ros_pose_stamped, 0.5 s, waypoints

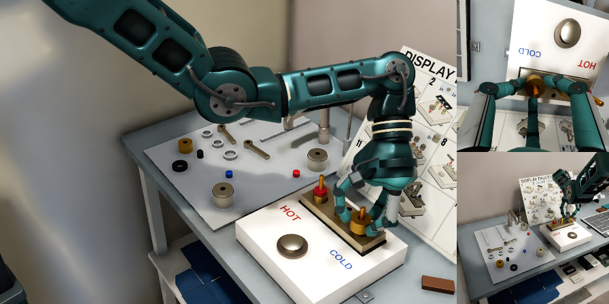R 435 -284 90, -18 8 -98, 46 89 -1, 38, tips 0 -23 152, 26 15 153, -26 15 154. Base. Camera -131 -602 693, 52 61 -59, 74 -67 -4
pose: {position: {x: 0.4348, y: -0.2840, z: 0.0897}, orientation: {x: -0.238, y: -0.966, z: -0.019, w: 0.095}}
gripper: {position: 0.0384}
thumb: {thumb_x: 0.0000, thumb_y: -0.0225, thumb_z: 0.1515}
index: {index_x: 0.0255, index_y: 0.0147, index_z: 0.1528}
middle: {middle_x: -0.0264, middle_y: 0.0153, middle_z: 0.1540}
base: {forward: 0.0000, left: 0.0000, turn_left: 0.000}

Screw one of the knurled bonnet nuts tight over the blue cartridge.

pose: {position: {x: 0.4366, y: -0.2828, z: 0.0882}, orientation: {x: 0.189, y: -0.977, z: 0.025, w: 0.090}}
gripper: {position: 0.0226}
thumb: {thumb_x: 0.0000, thumb_y: -0.0183, thumb_z: 0.1484}
index: {index_x: 0.0215, index_y: 0.0123, index_z: 0.1507}
middle: {middle_x: -0.0272, middle_y: 0.0159, middle_z: 0.1539}
